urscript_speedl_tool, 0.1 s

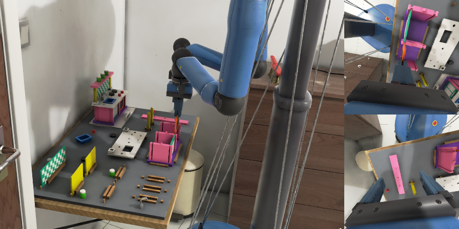R 69 620 1631, 0 100 0, -20 0 -98, 94. L 65 608 1411, 0 100 0, -99 0 17, 3. Base. Camera 1536, 3 40 92, 100 -7 0

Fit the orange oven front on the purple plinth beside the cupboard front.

speedl(in_tool([0.000, 0.000, 0.000, 0.00, 0.00, 0.00]), a=5) # right
rq_move(0) # right
speedl(in_tool([-0.001, 0.000, 0.011, 0.00, 0.00, 0.00]), a=5) # left
rq_move(255) # left
set_base([0.000, 0.000, 0.00])
